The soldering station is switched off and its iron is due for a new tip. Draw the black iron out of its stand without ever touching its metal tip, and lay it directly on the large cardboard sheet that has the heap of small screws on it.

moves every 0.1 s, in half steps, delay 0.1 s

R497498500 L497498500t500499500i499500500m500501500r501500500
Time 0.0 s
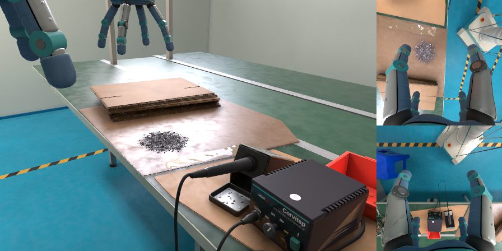C522 R464510288500600500517500599126t500427623i572500623m500572623r428500623e432467224 L471519398499600500484500401126t500573623i573500623m500427623r427500623e411478436

L508500491499506499500t500491500i491500500m500509500r509500500
L521506479497518500500t500488500i488500500m500512500r512500500
R500496500 L533510465494528500500t500489500i489500500m500511500r511500500
L540512458494532500500t500491500i489500500m500511500r511500500
L543514455494534500500t500494500i489500500m500511500r511500500
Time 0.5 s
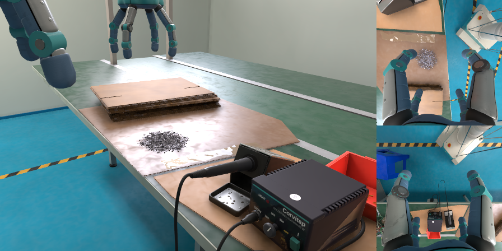C522 R464510288500600500517500599126t500427623i572500623m500572623r428500623e432467224 L478522391498600497466497406106t500560623i560500623m500440623r440500623e419479433

L545514455493536499500t500495500i489500500m500511500r511500500
L545514455492536501500t500495500i489500500m500511500r511500500
L543514455492536501500t500494500i489500500m500511500r511500500
L543514455493536499500t500493500i489500500m500511500r511500500
L544514456493536499500t500492500i495500500m500505500r505500500
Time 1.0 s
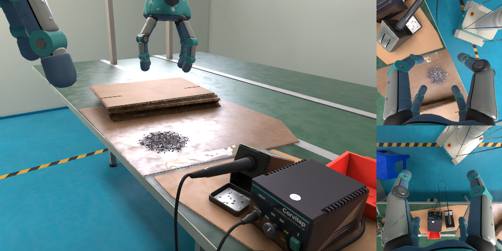C522 R464510288500600500517500599126t500427623i572500623m500572623r428500623e432467224 L490526379496599490436490424081t500551624i544500624m500456624r456500624e434482424

L545514455493536499500t500491500i495500500m500505500r505500500
L544514453493536499500t500491500i496500500m500504500r504500500
L544514453494536500500t500501499i497500499m500503499r503500499e548512449
L545514455494536500500t500492498i483500496m500517496r517500496e546512445
L544514453493536499500t500496500i499500500m500501500r501500500e541512445
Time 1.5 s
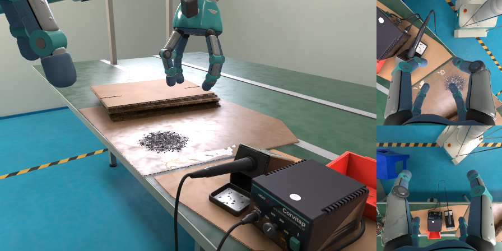C522 R464510288500600500517500599126t500427623i572500623m500572623r428500623e432467224 L503531366491599486414485451066t500543623i536500623m500464623r464500623e447486411

L543516455493536499500t500488498i487500497m500513497r513500497
L541518456493536499500t500499501i507500502m500493502r493500502
L540524455493536499500
L534530458493534499500
L529536461493534499500i504500500m500496500r496500500
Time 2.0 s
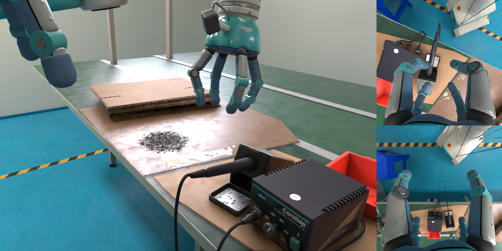C522 R464510288500600500517500599126t500427623i572500623m500572623r428500623e432467224 L515538354485597483403482483060t500537623i536500623m500464623r464500623e457492393

L518536471496530499500
L506532481496524499500
L499520492497516500500
L498508496
L499500499
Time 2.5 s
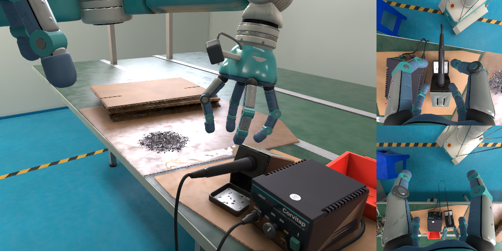C522 R464510288500600500517500599126t500427623i572500623m500572623r428500623e432467224 L517546349482597483402482503062t500537623i538500623m500462623r462500623e460497386

hold
hold
hold
hold
hold
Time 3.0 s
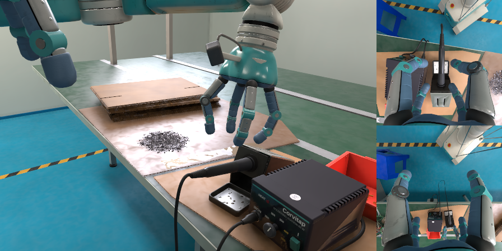C522 R464510288500600500517500599126t500427623i572500623m500572623r428500623e432467224 L517546349482597483402482502062t500537623i538500623m500462623r462500623e460497386

L497496500
L497494500
L497494500
L497494500
hold
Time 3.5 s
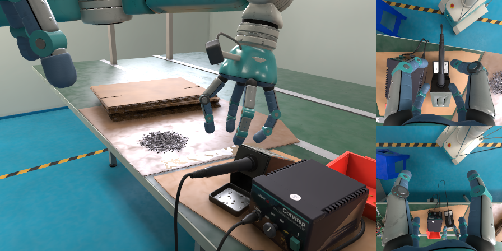C522 R464510288500600500517500599126t500427623i572500623m500572623r428500623e432467224 L517545349482597483402482502062t500537623i538500623m500462623r462500623e460496386

hold
L497514503t500495500i495500500m500505500r505500500
L495532506
L495544509t500494500
L493546507t500494500i495500500m500505500r505500500
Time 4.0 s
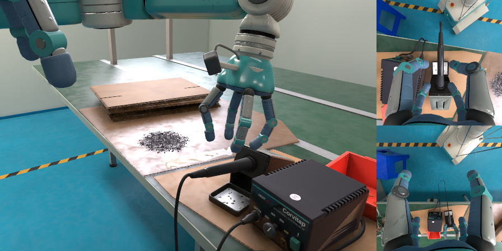C522 R464510288500600500517500599126t500427623i572500623m500572623r428500623e432467224 L517552350482597483402482502053t500533623i534500623m500466623r466500623e460500388

L493540502500500497500t500494500i495500500m500505500r505500500
L493530499t500494500i495500500m500505500r505500500
L494522498t500494500i495500500m500505500r505500500
L496516499t500494500i495500500m500505500r505500500
L497506497t500494500i495500500m500505500r505500500
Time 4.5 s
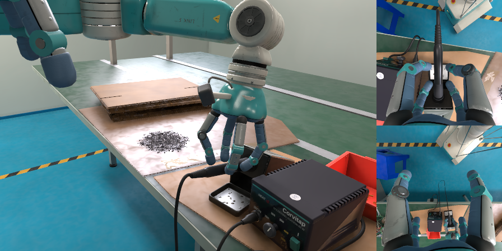C522 R464510288500600500517500599126t500427623i572500623m500572623r428500623e432467224 L516560350483597483401483502038t500524623i527500623m500473623r473500623e459504390

Lt500494500i495500500m500505500r505500500
Lt500494500i495500500m500505500r505500500
Lt500494500i495500500m500505500r505500500
Lt500494500i495500500m500505500r505500500
Lt500500499i495500500m500500499r505500500
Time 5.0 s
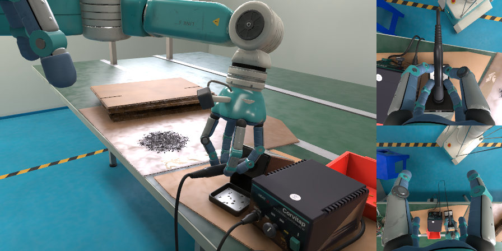C522 R464510288500600500517500599126t500427623i572500623m500572623r428500623e432467224 L515560350483597483401483502025t500517624i521500623m500478624r480500623e460504390

Lt500500499i500500499r505500500
Li501500499m500499499r505500500
Lt500494498i493500497m500506498r505500498
Lt500487494i481500492m500517493r515500492
Lt500481489i472500485m500527486r524500484
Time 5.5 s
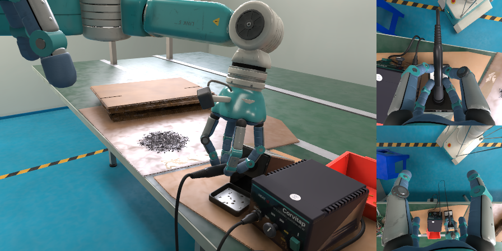C522 R464510288500600500517500599126t500427623i572500623m500572623r428500623e432467224 L515560350483597483401483502023t500515623i520500623m500479622r484500623e460504390

Lt500480488i471500483m500528484r527500482
Lr525500483
Lm500526485
L496496499t500482489
L484492488
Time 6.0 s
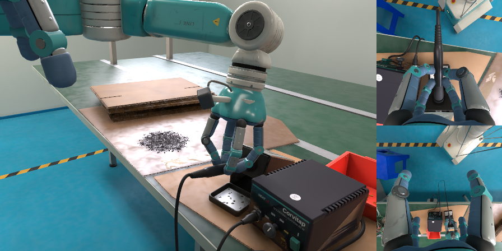C522 R464510288500600500517500599126t500427623i572500623m500572623r428500623e432467224 L515561350483597483401483502020t500514622i518500622m500481622r485500622e459504390

L472488475
L459482461
L452478455
L446476449499500501500
L440476447
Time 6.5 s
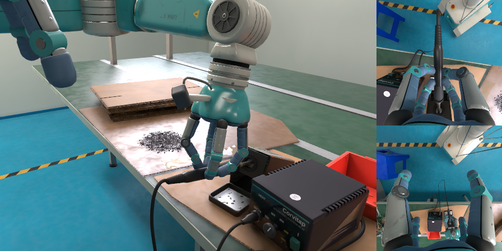C522 R464510288500600500517500599126t500427623i572500623m500572623r428500623e432467224 L506557340483597483401483502020t500514622i518500622m500481622r485500622e458502394

L438476456501502499500
L437478471504504496500
R497498500 L442484505505506494500
L449488540505508491500m499526484r524500484
L457494569506510490500e466478566
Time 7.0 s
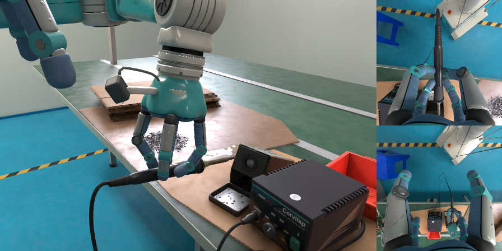C522 R464510288500600500517500599126t500427623i572500623m500572623r428500623e432467224 L489552336487598487401488506020t500514622i518500622m500481622r485500622e454497402

L467500586509512490500
L484508593511512488500
L500516599512514487500m499526484
L516520600512514487500m499526484
L528522597512512487500m499526484
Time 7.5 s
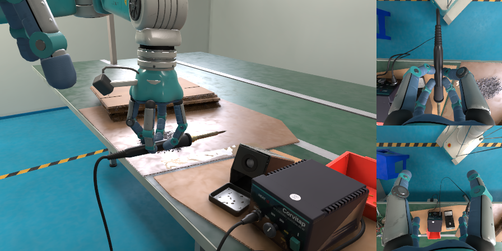C522 R464510288500600500517500599126t500427623i572500623m500572623r428500623e432467224 L487556362498600498402499517020t500514622i518500622m500481622r485500622e443494419

L540524594509510490500m498526484
L547526592505506494500m498526484r524500485
L548528591m498526484
L546528589m498526484e493510507
L545532582m498527484e497510503
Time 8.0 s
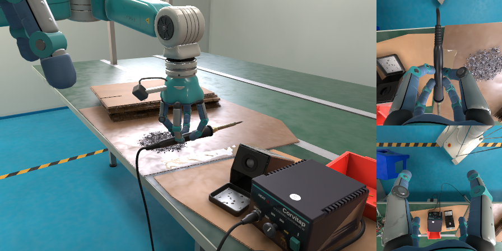C522 R464510288500600500517500599126t500427623i572500623m500572623r428500623e432467224 L498563385503600502403502522019t500514622i518500622m500481622r485500622e438497424

L540536570m498527484
L530540551m498527484
L522538533501500499500i472500483m498527484
L517532517m498527484
L509526511m498527484
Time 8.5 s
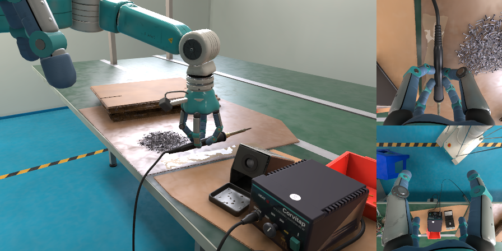C522 R464510288500600500517500599126t500427623i572500623m500572623r428500623e432467224 L507574400503600502402503522019t500514622i518500622m500481622r485500622e439501423

L506518505m498527484
L503510505m498527483
L500504503m498527483
Lm497527483
Lm497527483
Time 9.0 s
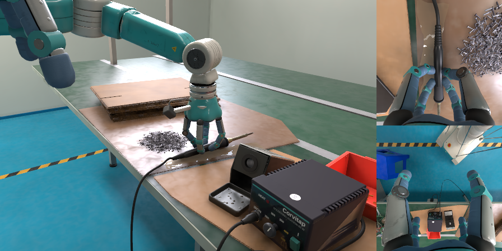C522 R464510288500600500517500599126t500427623i572500623m500572623r428500623e432467224 L508578401504600502403503522019t500514622i518500622m500481622r485500622e441504422

Lm497527483
Lm497527483
Lt500491496i485500493m498515493r513500494
L499498501t500500501i499500500m500501500r501500500
L499496501t500502500i501500500m500499500r499500500
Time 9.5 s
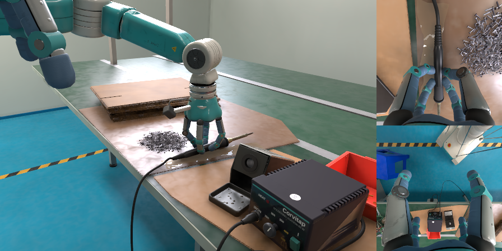C522 R464510288500600500517500599126t500427623i572500623m500572623r428500623e432467224 L508578401504600502403503522021t500515623i519500623m500481622r484500623e441504422

Lt500502499i502500500m500497500r497500500
L499496499t500503499i503500500m500497500r497500500
L499494499t500510500i508500500m500492500r491500500
L497482500t500521500i518500500m500481500r480500500
L496462499t500521500i525500499m500480500r473500499
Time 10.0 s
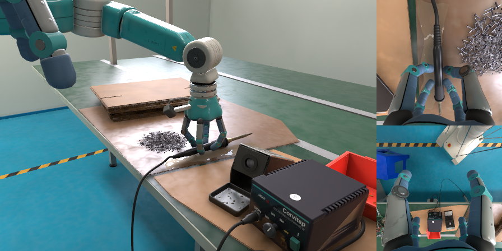C522 R464510288500600500517500599126t500427623i572500623m500572623r428500623e432467224 L508577401503600502403503522039t500525623i527500623m500473623r476500623e440504422

L490436496i515500500m500487500r483500500
L483412495t500506500i506500500m500495500r492500500
L474404493i499500500
L470412492i498500500r501500500
L471426493
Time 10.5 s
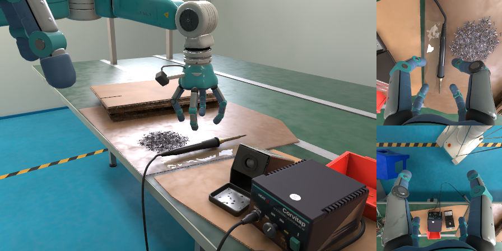C522 R464510288500600500517500599126t500427623i572500623m500572623r428500623e432467224 L504557400504600502403503522066t500540623i541500623m500460623r459500623e436496425

L476442494
L483464495
L493484499
hold
hold
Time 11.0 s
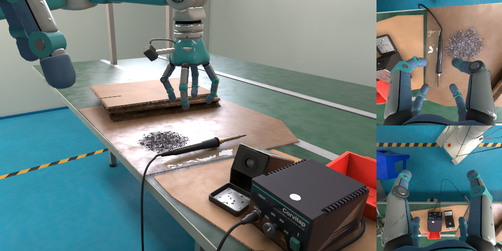C522 R464510288500600500517500599126t500427623i572500623m500572623r428500623e432467224 L500547399504600502403503522066t500540623i540500623m500460623r460500623e432491428

hold
hold
hold
hold
L497496500
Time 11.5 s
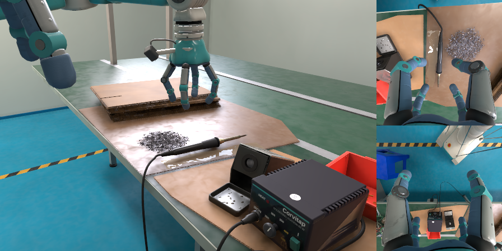C522 R464510288500600500517500599126t500427623i572500623m500572623r428500623e432467224 L500547399503600502403503522066t500540623i540500623m500460623r460500623e432491428

hold
hold
hold
hold
hold
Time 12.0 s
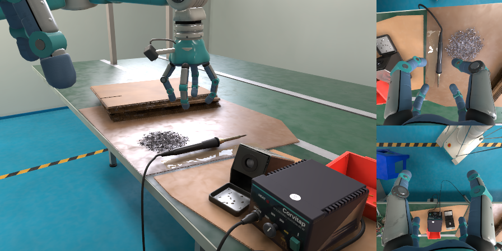C522 R464510288500600500517500599126t500427623i572500623m500572623r428500623e432467224 L500547399503600502403503522066t500540623i540500623m500460623r460500623e432490428

hold
hold
hold
hold
hold
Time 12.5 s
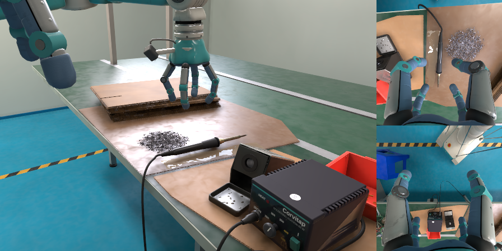C522 R464510288500600500517500599126t500427623i572500623m500572623r428500623e432467224 L500547399503600502403503522066t500540623i540500623m500460623r460500623e432490428

hold
hold
hold
hold
hold
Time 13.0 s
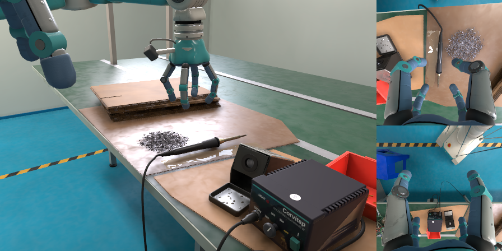C522 R464510288500600500517500599126t500427623i572500623m500572623r428500623e432467224 L500547399503600502403503522066t500540623i540500623m500460623r460500623e432490428

done
